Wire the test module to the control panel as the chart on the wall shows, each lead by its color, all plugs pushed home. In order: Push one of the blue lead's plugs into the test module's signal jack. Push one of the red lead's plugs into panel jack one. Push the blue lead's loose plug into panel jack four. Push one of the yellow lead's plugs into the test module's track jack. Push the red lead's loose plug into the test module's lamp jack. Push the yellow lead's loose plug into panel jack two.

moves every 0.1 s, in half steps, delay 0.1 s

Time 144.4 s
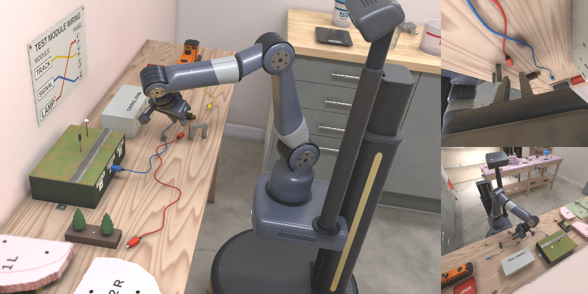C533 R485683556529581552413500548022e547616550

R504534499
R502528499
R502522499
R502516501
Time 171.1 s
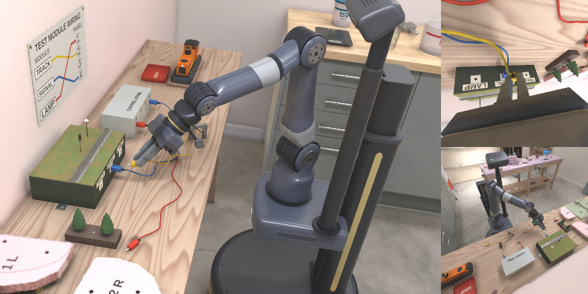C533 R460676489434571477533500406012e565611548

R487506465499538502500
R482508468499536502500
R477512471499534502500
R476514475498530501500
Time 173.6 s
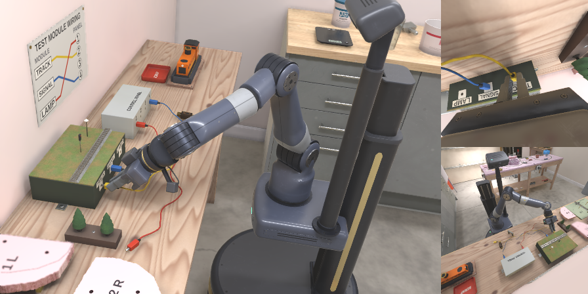C533 R447684474429570509487500401012e548622527

R479498507
R477498508
R477498508
R474498509
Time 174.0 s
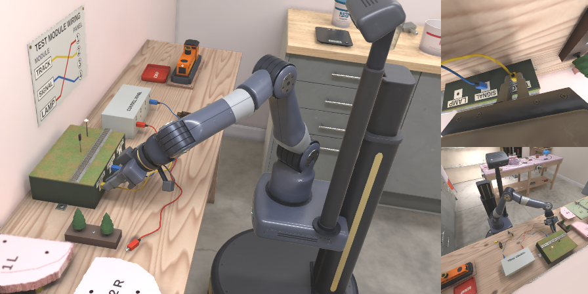C533 R445684475430571509488500401012e546623527

R473500509
hold
hold
R492500506
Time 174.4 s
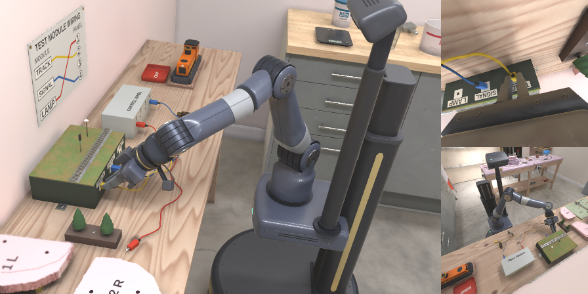C533 R445684475431572509487500401012e546623527

R507500504
R509498505
hold
hold
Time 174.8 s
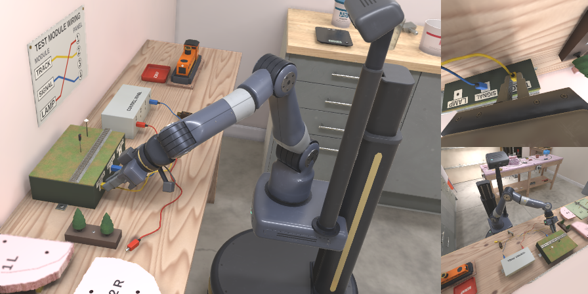C533 R445684475429570508488500401012e547622527

R504498507500502500512
R502498507500502500521
R505496505
R507494506
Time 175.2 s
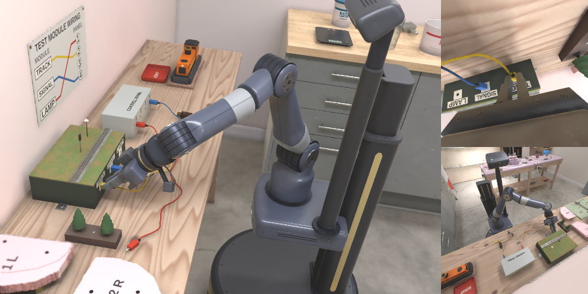C533 R445684475429570508488499401012e547622527

R511488505
R513480499
R518472497
R524462496500498500500
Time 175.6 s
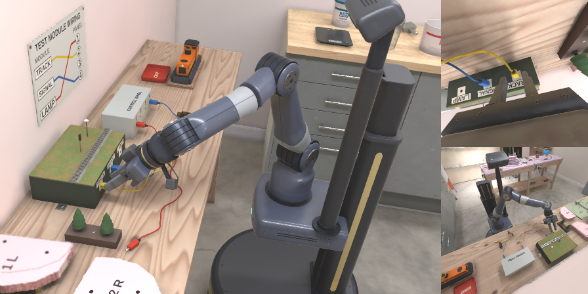C533 R448680475429570509487500401033e549621528

R528458489500492500500
R528458483500486500500
R525464476500480500500
R523472471500474500500
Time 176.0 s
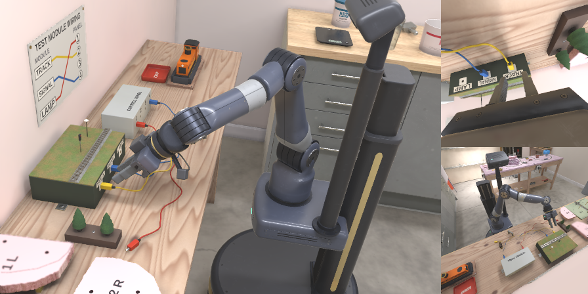C533 R454671471428570502497500400033e554618531

R518482466499468502500
R515490463499466502500
R513496460499464502500
R514494458498464501500
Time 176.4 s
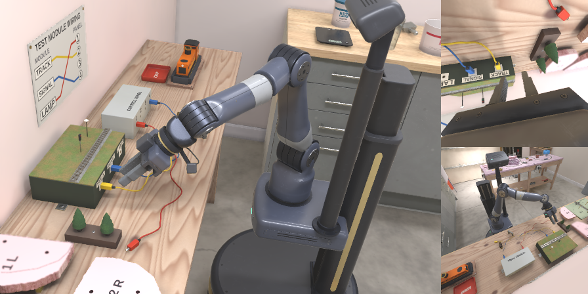C533 R457669462429569484522500403033e556616534

R515494461498464499500
R515496461500462500500
R515496461499462502500
R515494461498464501500
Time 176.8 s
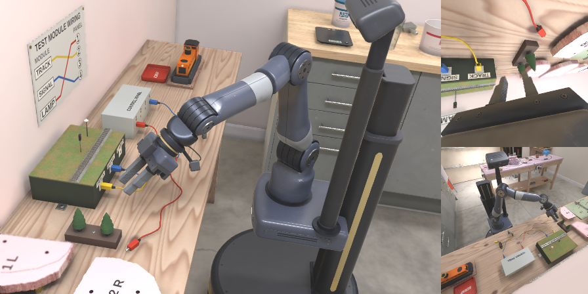C533 R460668454435568467546500411033e557616535

R517494461498464499500
R517494461500464500500
R517498461499464502500
R517506463498466501500
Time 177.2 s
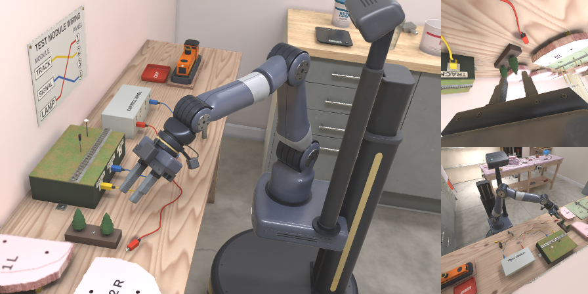C533 R464667444448568448570500429033e555617534

R516520467499472502500
R516532467499476502500
R514540471500482500500
R510542480500488500500
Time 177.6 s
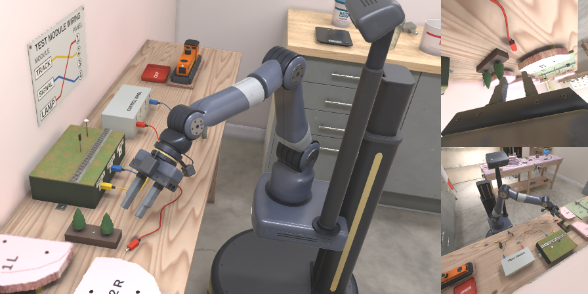C533 R467674437457567439582500443033e552619531

R508538486500492500500
R507528491
R503514497
hold
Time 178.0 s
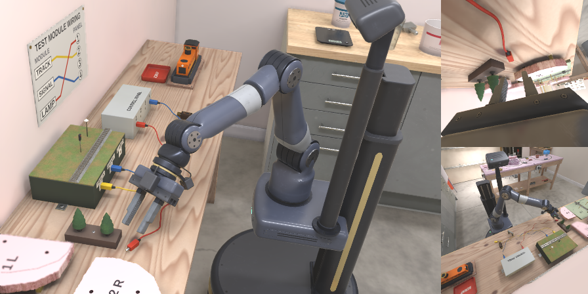C533 R468680434459567438584500445033e550620529

hold
hold
R501508502498500499494
R501520502498502499500
R499530504
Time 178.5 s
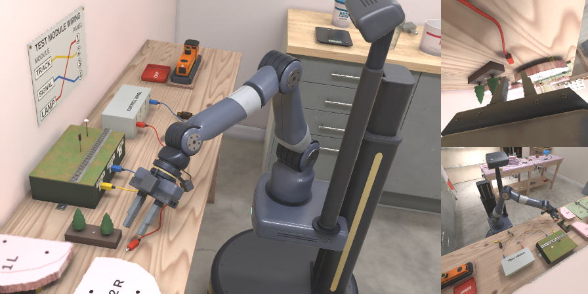C533 R468683434459567438583499445027e550620529

R499532502500502500500
R501532502
R501526502
R501520502
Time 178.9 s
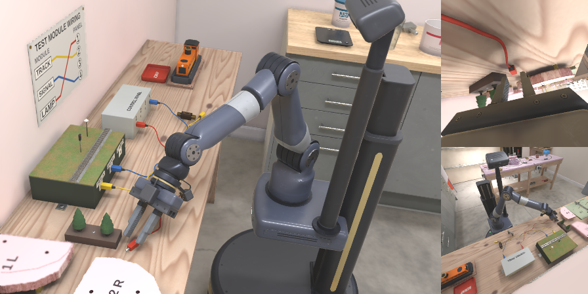C533 R468690434459567438583500444027e548621528

R499512502
hold
R501500502
hold
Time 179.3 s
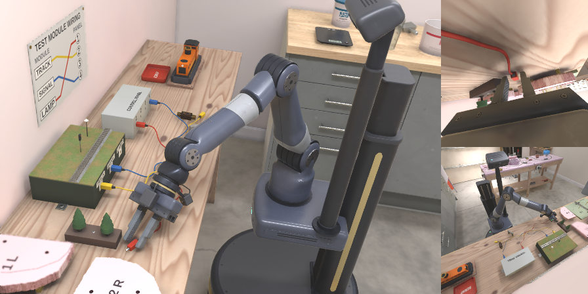C533 R467692434459567438583499444027e548622527

hold
R502498501500502500473
hold
hold
hold
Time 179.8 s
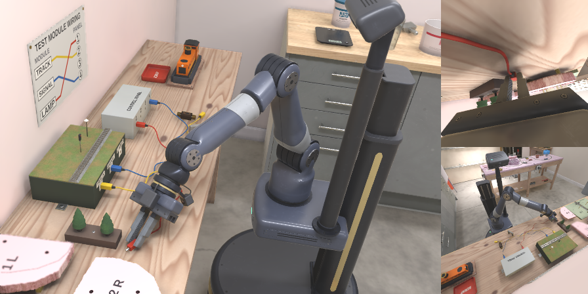C533 R468692434458567439582499443013e548622527

R499496504
R500486508499502502500
R501474513499504502500
R503462519500510500500
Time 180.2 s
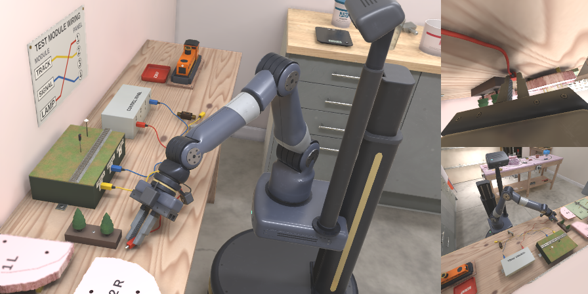C533 R467689436457566439582500442012e549621528

R502456530501514498500
R502450544502518499500
R503450557502524501500
R504458568500528500500
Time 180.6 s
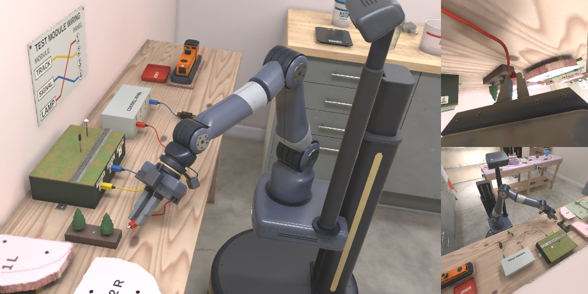C533 R468679444449567446573500431012e556616535

R503468576501532498500
R503478584503534497500
R506484589503536497500
R507484593502536499500
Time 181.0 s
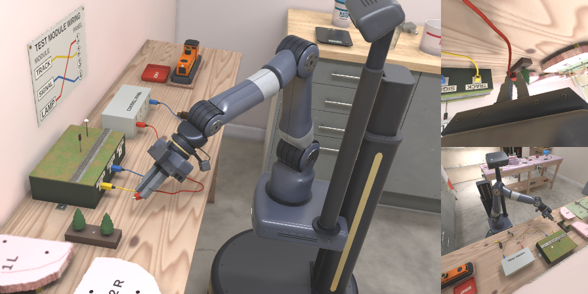C533 R469674462439569461553499415012e564612543

R505484591501536498500
R502488590501536498500
R497492593502536499500
R488496594502536501500
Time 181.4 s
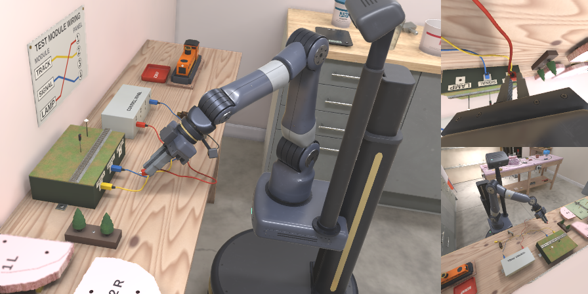C533 R469671482431570479529500404012e570610550

R480502592499536502500
R473510588501534504500
R468518582501530504500
R465528571501526504500
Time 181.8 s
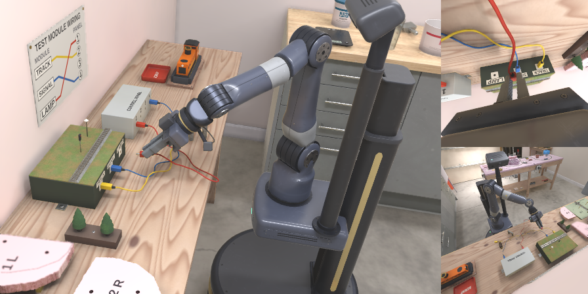C533 R463673502427568497504500400012e571609553

R466532561499524502500
R470532546499518502500
R476530533499512502500
R484526520500508500500
